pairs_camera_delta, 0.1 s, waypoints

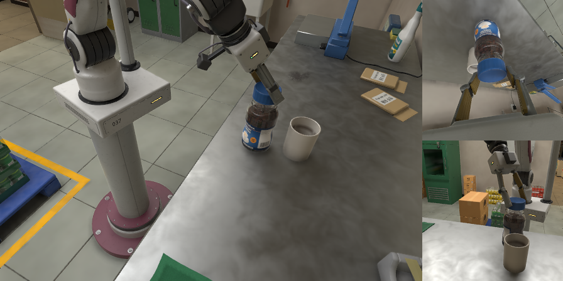R 140 -127 649, 51 46 73, -37 -65 67, 66. Camera 539, 4 -72 -69

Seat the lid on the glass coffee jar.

position x=+0 y=+4 z=+4 rotation rx=+0.2 ry=-2.9 rz=-2.8 grip=-24
